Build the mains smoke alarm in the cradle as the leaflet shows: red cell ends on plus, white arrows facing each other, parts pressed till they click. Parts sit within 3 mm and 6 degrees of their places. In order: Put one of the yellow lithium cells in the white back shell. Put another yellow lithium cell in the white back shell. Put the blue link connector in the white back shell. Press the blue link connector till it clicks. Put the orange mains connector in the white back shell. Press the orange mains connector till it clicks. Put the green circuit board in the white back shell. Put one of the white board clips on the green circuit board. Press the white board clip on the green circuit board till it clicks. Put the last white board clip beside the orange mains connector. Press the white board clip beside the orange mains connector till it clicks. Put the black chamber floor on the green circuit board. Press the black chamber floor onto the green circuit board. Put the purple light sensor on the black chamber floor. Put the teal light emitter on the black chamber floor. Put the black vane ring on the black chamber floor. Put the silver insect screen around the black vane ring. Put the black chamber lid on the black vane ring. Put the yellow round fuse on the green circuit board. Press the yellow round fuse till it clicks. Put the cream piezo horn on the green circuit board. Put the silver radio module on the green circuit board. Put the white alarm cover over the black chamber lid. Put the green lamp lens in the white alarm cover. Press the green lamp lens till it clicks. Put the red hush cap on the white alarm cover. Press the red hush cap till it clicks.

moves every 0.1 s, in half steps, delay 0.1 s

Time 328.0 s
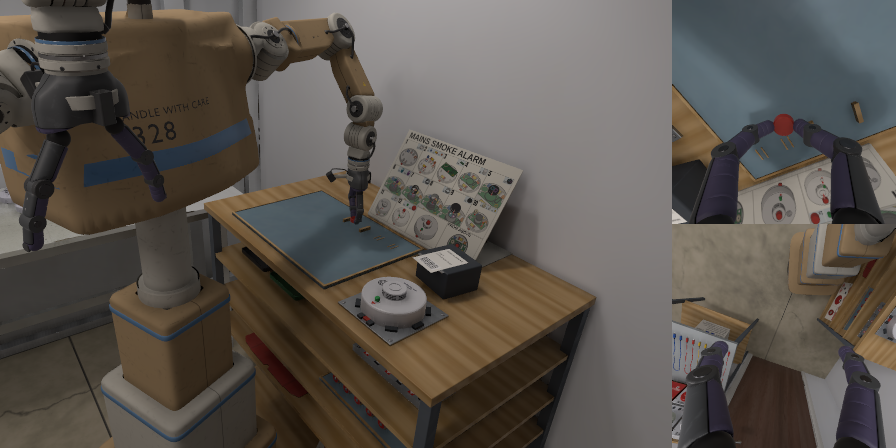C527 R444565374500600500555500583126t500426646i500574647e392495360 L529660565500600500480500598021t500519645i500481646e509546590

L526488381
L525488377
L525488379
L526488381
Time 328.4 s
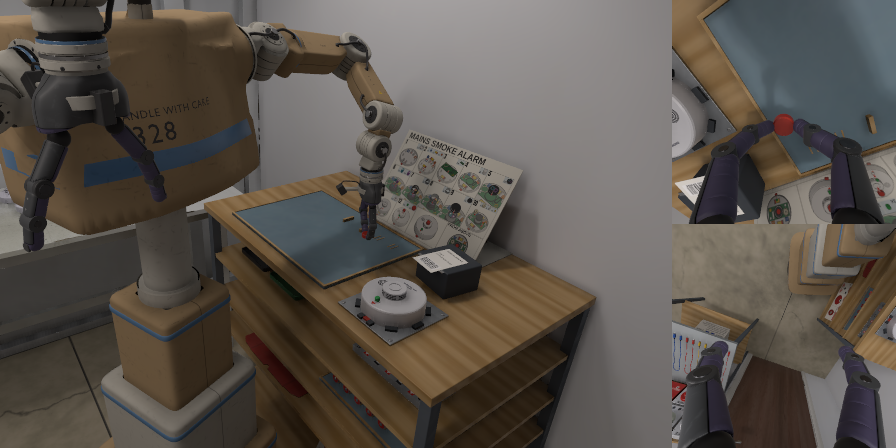C527 R444565374500600500555500583126t500426646i500574647e392495360 L535658539500600500480500598021t500519645i500481646e520557578

L526486380
L526488381e555530399
L524490381e552514391
L523494383e546502385
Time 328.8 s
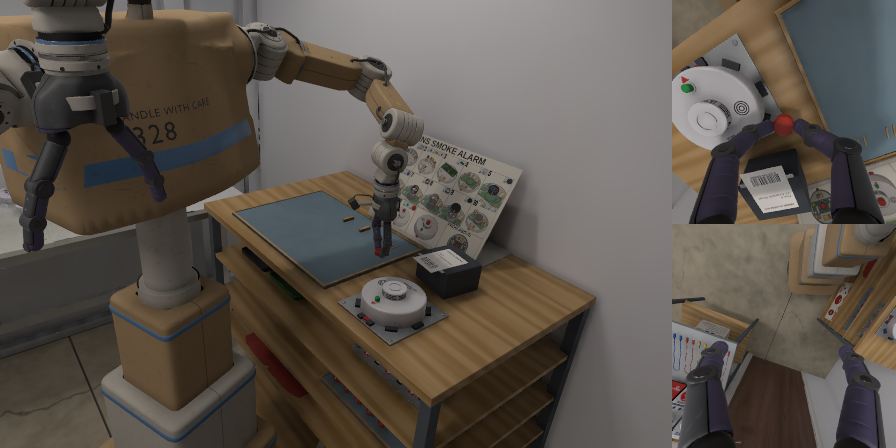C527 R444565374500600500555500583126t500426646i500574647e391495360 L541656516500600500480500598021t500519645i500481646e530563563

L523500389e535498385
L516514423e519498417
L508522456
L502516484
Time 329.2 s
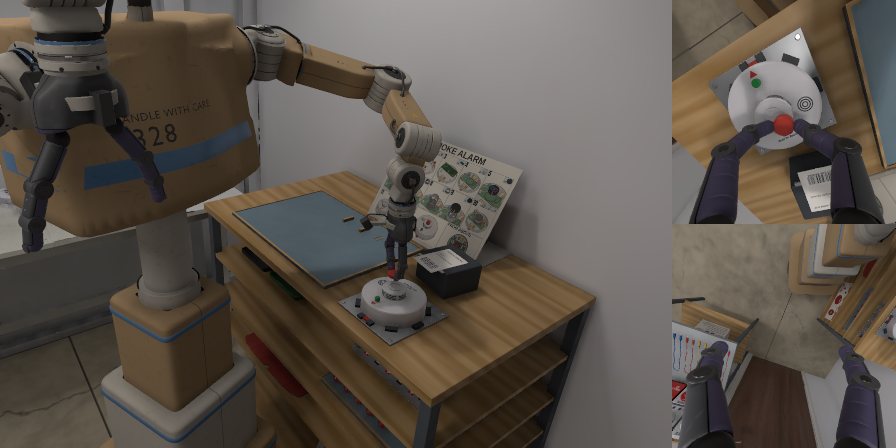C527 R444565374500600500555500583126t500426646i500574647e391495360 L546657494499600500480500598021t500519645i500481646e537564541

hold
hold
hold
hold
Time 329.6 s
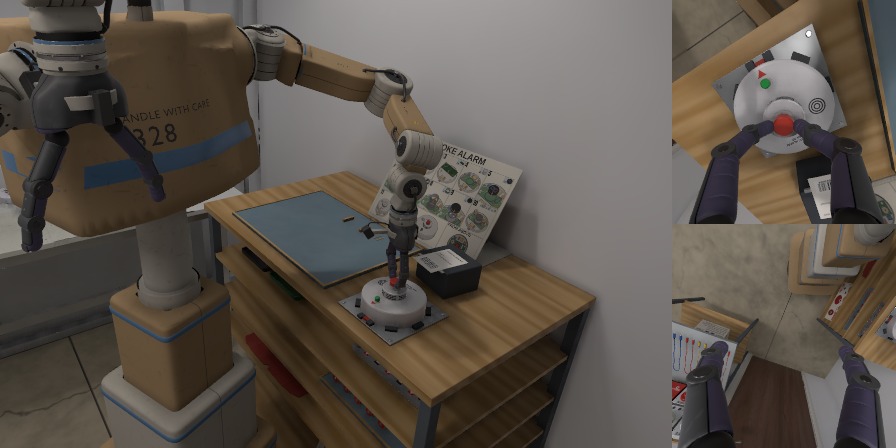C527 R444565374500600500555500583126t500426646i500574647e391495360 L546659492500600500480500598021t500519645i500481646e537565538

hold
hold
hold
L497498503
hold
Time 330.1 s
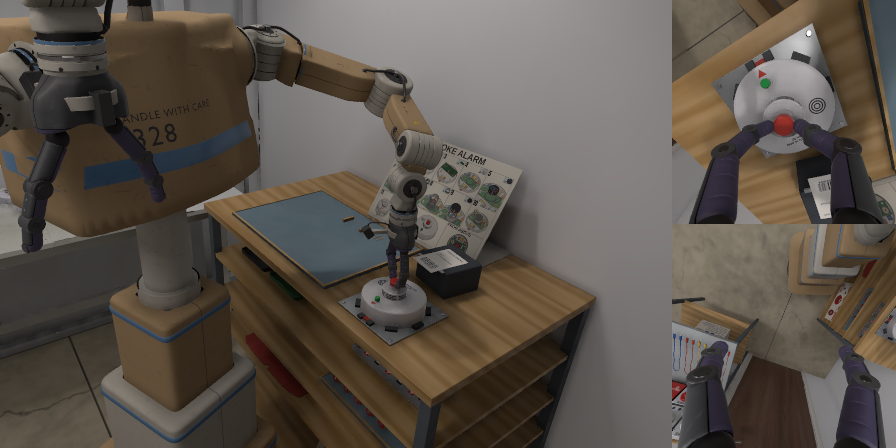C527 R444565374500600500555500583126t500426646i500574647e391495360 L547659492500600500480500598021t500519645i500481646e537565538

hold
hold
L498498499
L500502500
L500506500
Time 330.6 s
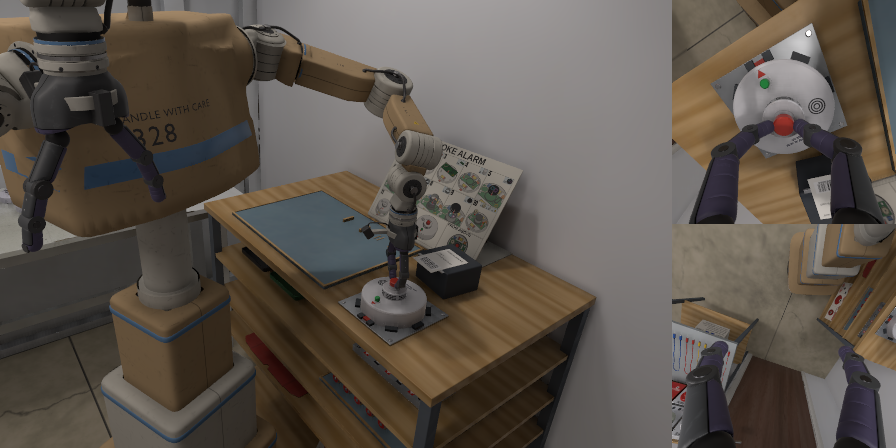C527 R444565374500600500555500583126t500426646i500574647e391495360 L547660492500600500480500598021t500519645i500481646e537565538

L497508501
L497510501
L497510501
L497496501
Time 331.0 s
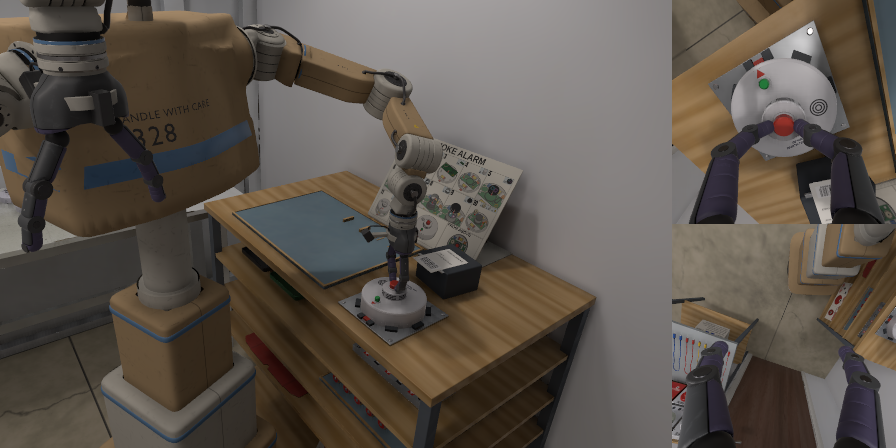C527 R444565374500600500555500583126t500426646i500574647e391495360 L547661492500600500480500598020t500519645i500482646e537566537

hold
hold
hold
hold
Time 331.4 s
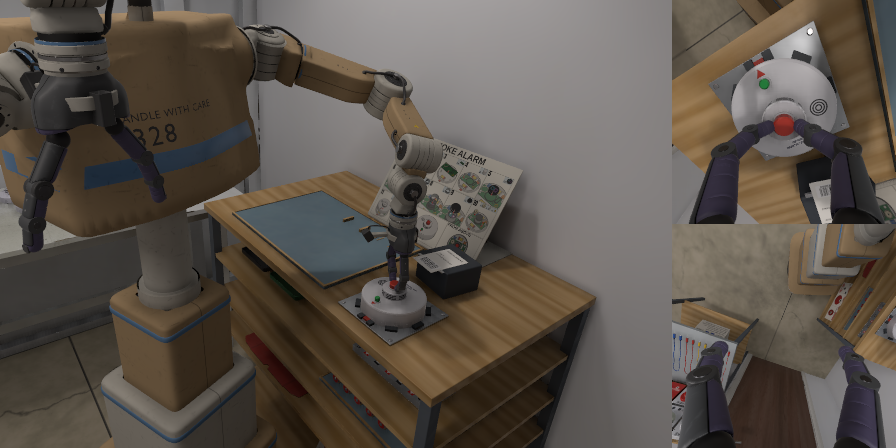C527 R444565374500600500555500583126t500426646i500574647e391495360 L547661492500600500480500598021t500519645i500482646e537566537

hold
Lt500493498i500511496
Lt500498499i500503499
Lt500501500i500499500
Lt500503500i500497500
Lt500503500i500497500
hold
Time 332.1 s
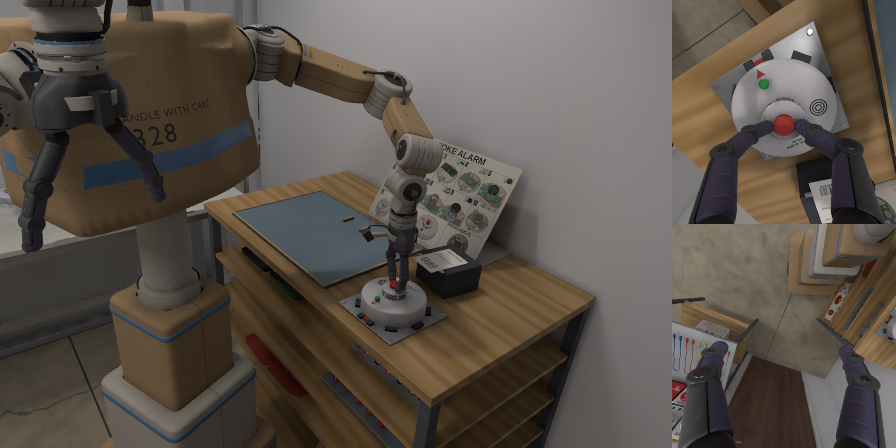C527 R444565374500600500555500583126t500426646i500574647e391495360 L547661492500600500480500598025t500521646i500480646e537566538

Lt500502500i500498500
hold
L497494501i500498500
L499480502t500501500
L499470502
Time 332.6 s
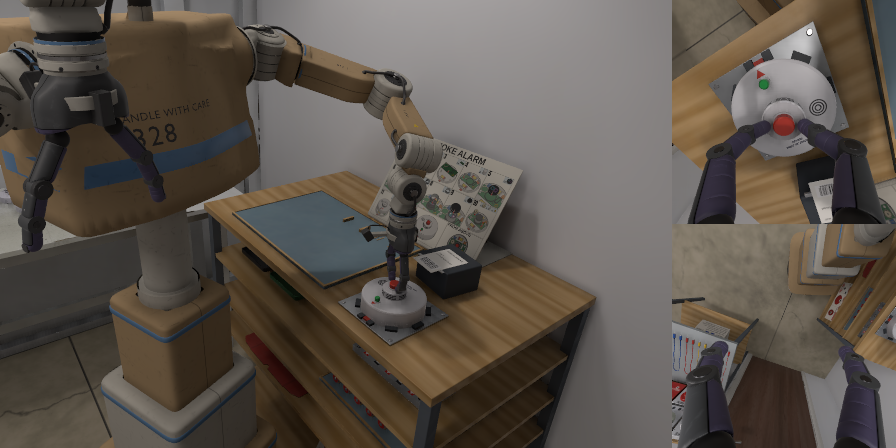C527 R444565374500600500555500583126t500426646i500574647e391495360 L547660492500600500480500598031t500524646i500476646e537565538

L497478501
hold
hold
L500498500
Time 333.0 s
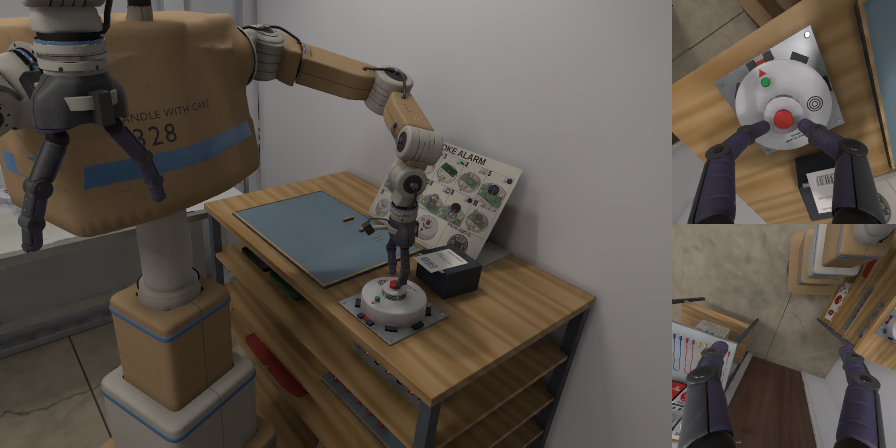C527 R444565374500600500555500583126t500426646i500574647e391495360 L547657492500600500480500598032t500525646i500476646e537564539

Lt500496500i500504500
L498500499
L498500499t500496500
L497500501t500496500i500504500
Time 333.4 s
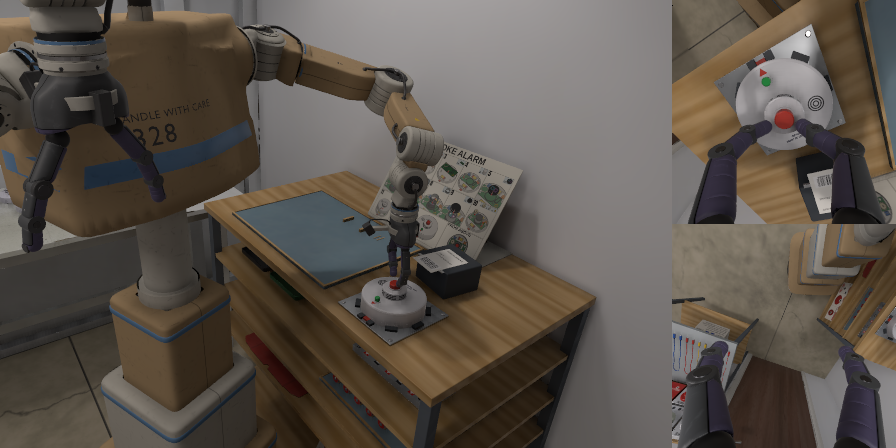C527 R444565374500600500555500583126t500426646i500574647e391495360 L547658491500600500480500598026t500521646i500479646e537564538

L497500501t500496500
L497500501t500496500i500504500
L497500501t500496500i500504500
L497500501t500496500i500504500
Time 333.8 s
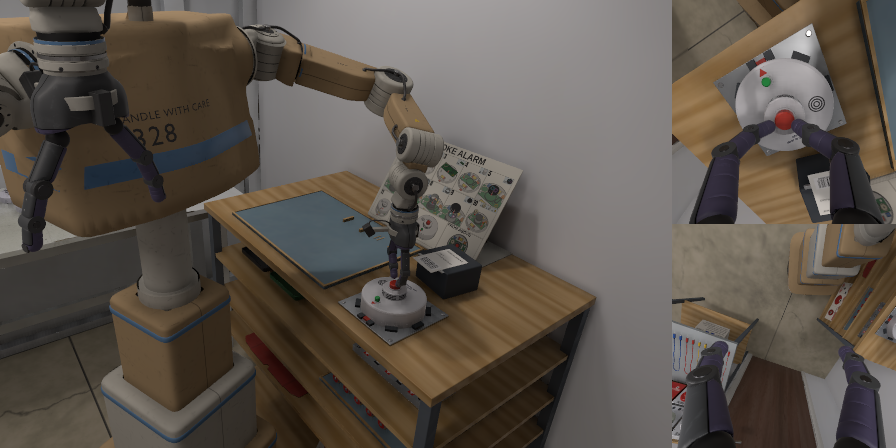C527 R444565374500600500555500583126t500426646i500574647e391495360 L547658491500600500480500598016t500515646i500483646e537564538

L497502501t500496500i500504500
L497504501t500496500i500504500
L499508502t500496500i500504500
L499512502t500496500i500499500
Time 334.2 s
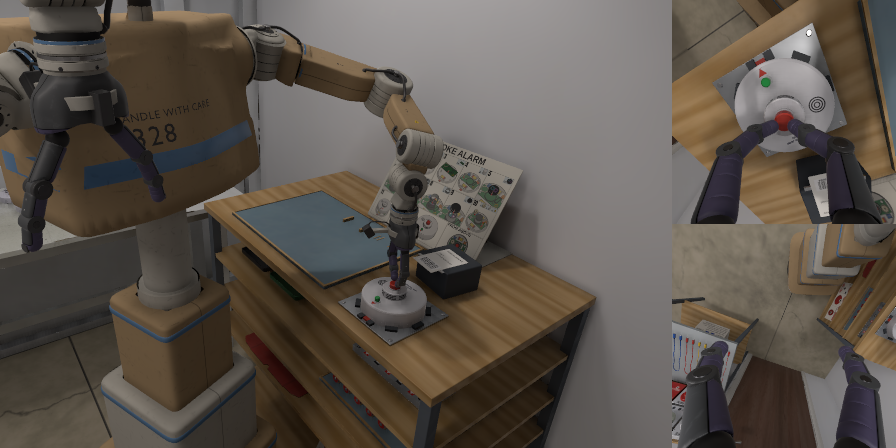C527 R444565374500600500555500583126t500426646i500574647e391495360 L547659491500600500480500598009t500512646i500486646e537565538

L497516501t500494497i500509496
L498518499t500480490i500529485
L498518499t500469480i500544469
L497516501t500465477i500548463
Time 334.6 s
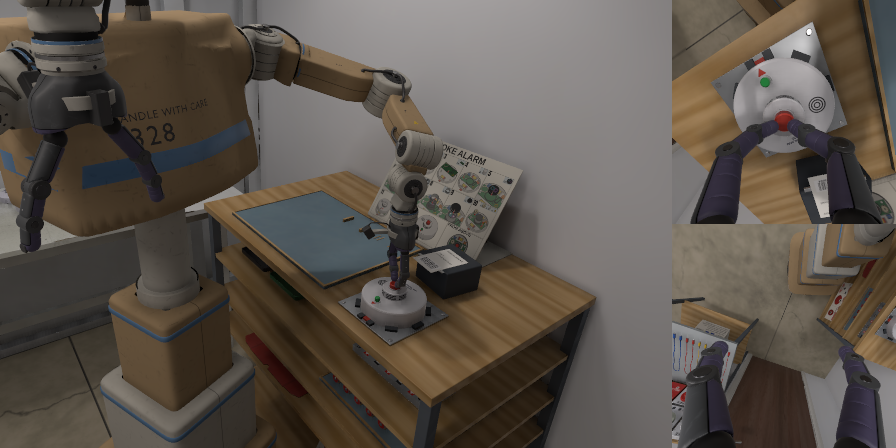C527 R444565374500600500555500583126t500426646i500574647e392495360 L547659492500600500480500598009t500512645i500486646e537565537

L497508501
L497500501
L497498501
hold
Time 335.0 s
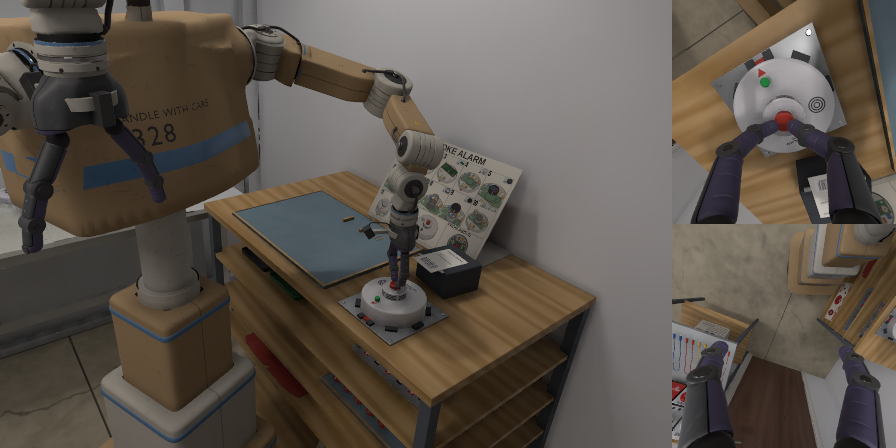C527 R444566374500600500555500583126t500426646i500574647e392495360 L547659492500600500480500598009t500512645i500486646e537565537

hold
hold
Lt500467478i500548463
Lt500478487i500536477
Lt500502498i500507495
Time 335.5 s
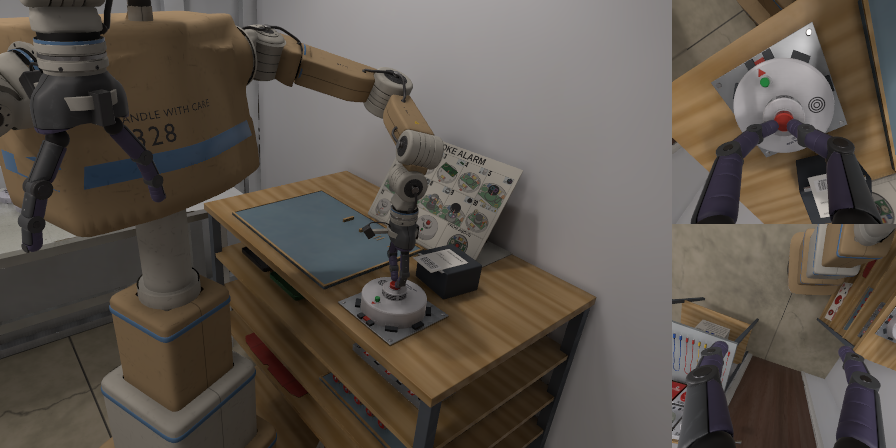C527 R444565374500600500555500583126t500426646i500574647e391495360 L547659492500600500480500598009t500512645i500486646e537565538

Lt500520501i500484500
Lt500523501i500479500
Lt500520502i500478502
Lt500507501i500490501
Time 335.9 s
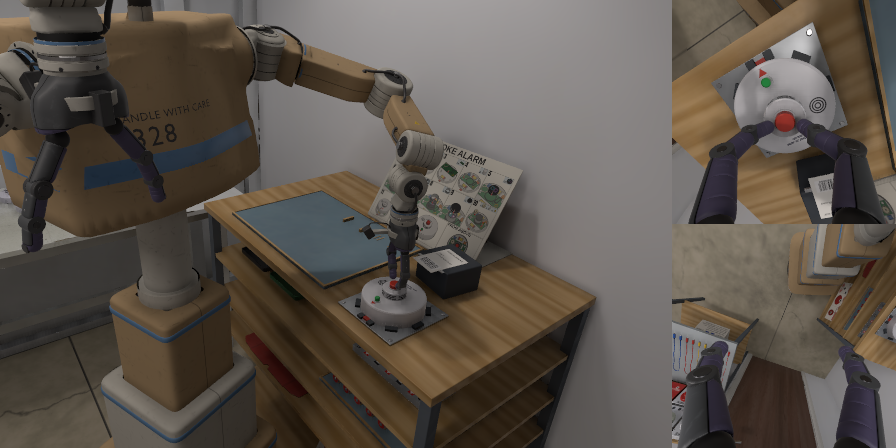C527 R444565374500600500555500583126t500426646i500574647e391495360 L547659491500600500480500598043t500531646i500472646e537565538

Lt500501500i500498500
L498492499t500498500
L497464501i500501500
L496434505e511452506
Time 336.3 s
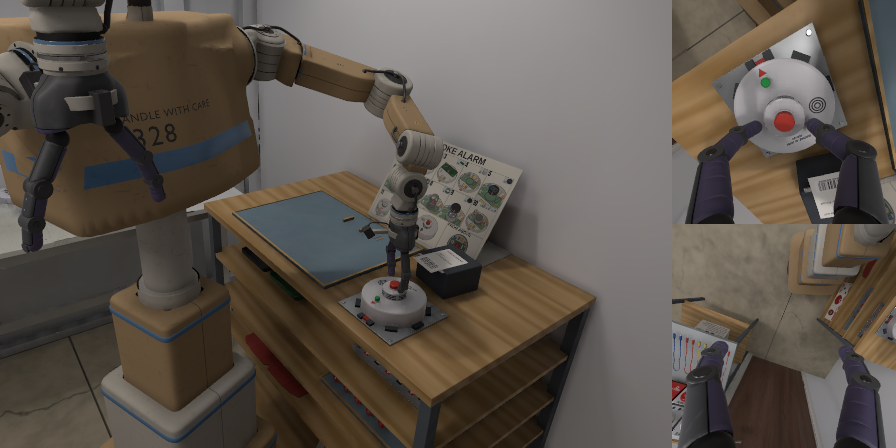C527 R444565374500600500555500583126t500426646i500574647e391495360 L547658491500600500480500598051t500534646i500467646e537564539

L487416517e512428513
L475412531e507420526
L462420550e500422545
L453434563e489432558
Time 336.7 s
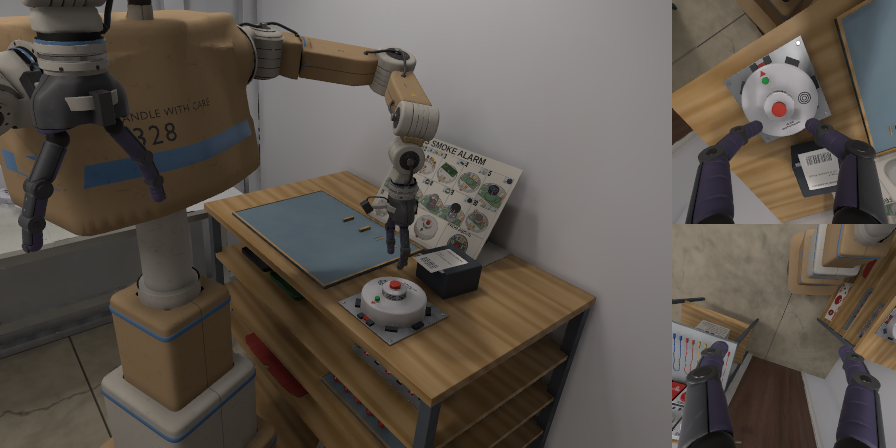C527 R444565374500600500556500583126t500426646i500574647e391495360 L544641496501600499480501598050t500533646i500467647e538547546

L446448574e480454565
L444456575e474466567
L453472561e476484553
L466482545e481494540
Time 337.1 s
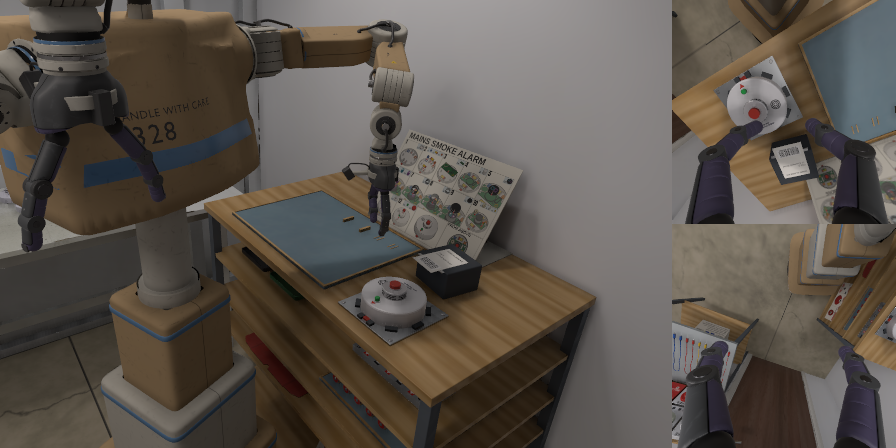C527 R444565374500600500555500583126t500426646i500574647e391495360 L533631511501600499480501598050t500533646i500467647e533540561

L481490523
hold
L496498500
hold
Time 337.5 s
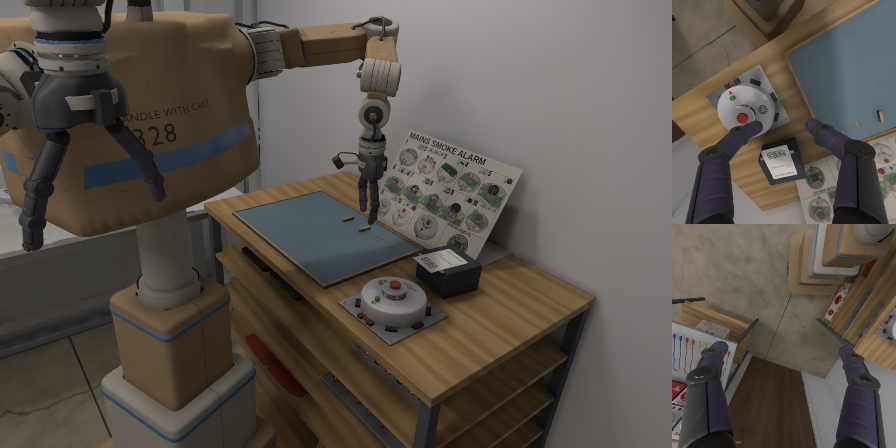C527 R444565374500600500556500583126t500426646i500574647e391495360 L530629515500600499480501598050t500533646i500467647e532540564

hold
hold
hold
hold
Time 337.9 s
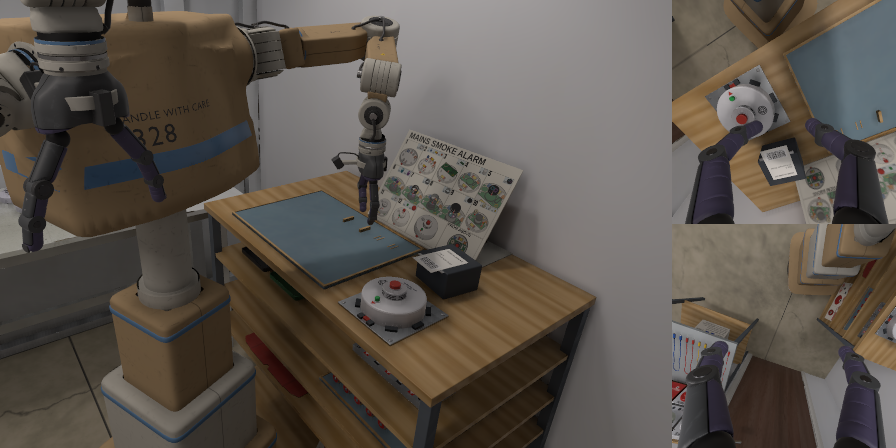C527 R444565374500600500555500583126t500426646i500574647e391495360 L529629515500600500480500598050t500533646i500467647e532540564

hold
hold
hold
hold
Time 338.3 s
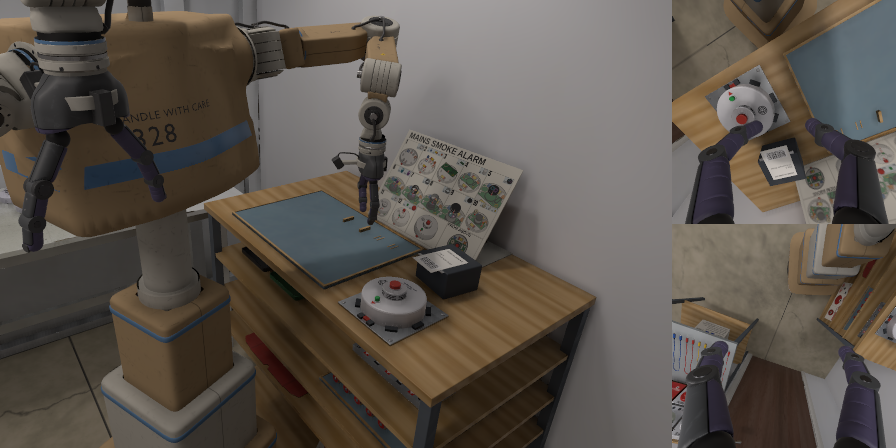C527 R444565374500600500555500583126t500426646i500574647e391495360 L529629515500600500480500598050t500533646i500467647e532540563

hold
hold
hold
hold
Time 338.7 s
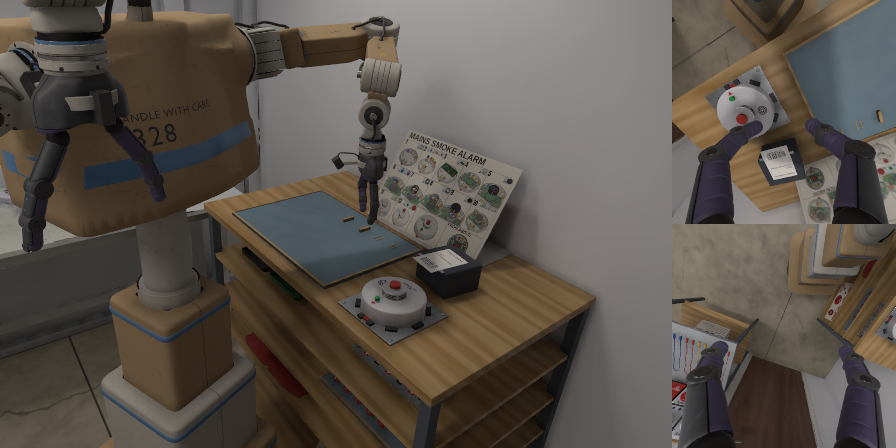C527 R444565374500600500555500583126t500426646i500574647e391495360 L529629515500600500480500598050t500533646i500467647e532540563

done
